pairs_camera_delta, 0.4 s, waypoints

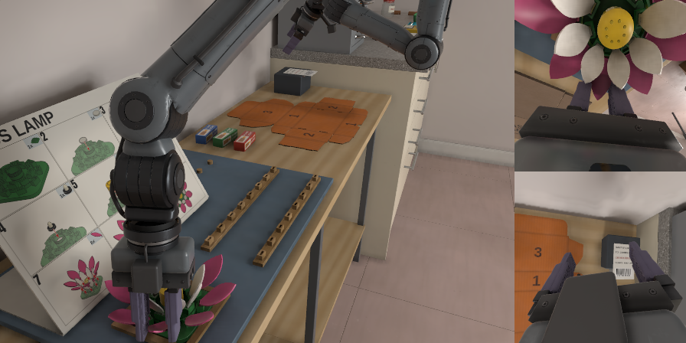R 113 -449 1532, -47 52 71, 19 -72 67, 94. L -131 207 586, -1 96 27, 100 2 -2, 31. Base. Camera 512, 0 -89 -46

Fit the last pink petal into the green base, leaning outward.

L: position x=+0 y=+0 z=-1 grip=+12 | base forward=+0 left=+0 turn_left=+0.0
